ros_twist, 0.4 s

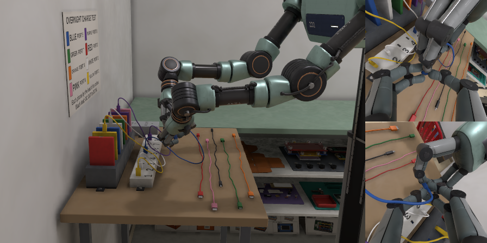R 597 -19 1020, 6 69 -72, 59 56 58, 0, tips 0 -6 143, 12 10 147, -12 -3 143. L 587 -4 1002, -3 -72 -69, -89 -29 34, 6, tips 0 12 130, 12 -13 131, -12 -9 131. Base. Camera 793 1180 1398, -18 -95 -27, -98 18 1

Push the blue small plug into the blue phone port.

right_twist: {linear: {x: 0.000, y: 0.000, z: 0.000}, angular: {x: 0.00, y: 0.00, z: 0.00}}
right_gripper: {position: 0.000}
right_thumb: {thumb_x: 0.000, thumb_y: 0.000, thumb_z: 0.000}
right_index: {index_x: 0.000, index_y: 0.000, index_z: 0.000}
right_middle: {middle_x: 0.000, middle_y: 0.000, middle_z: 0.000}
left_twist: {linear: {x: 0.000, y: 0.000, z: 0.000}, angular: {x: 0.00, y: 0.00, z: 0.00}}
left_gripper: {position: 0.022}
left_thumb: {thumb_x: 0.000, thumb_y: 0.019, thumb_z: 0.000}
left_index: {index_x: 0.000, index_y: -0.021, index_z: 0.000}
left_middle: {middle_x: 0.000, middle_y: -0.028, middle_z: -0.001}
cmd_vel: {linear: {x: 0.000, y: 0.000}, angular: {z: 0.000}}
